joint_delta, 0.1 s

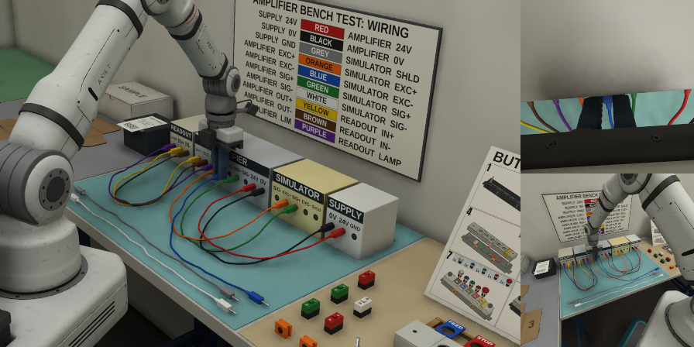R joints 7 44 92 0 45 21, 646 -70 58, -1 0 -100, -47 -89 0, 11. Torso joints 539. Base. Camera -719 -658 700, 86 31 -40, 35 -94 4

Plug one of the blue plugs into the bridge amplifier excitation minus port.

R505513474499511497489
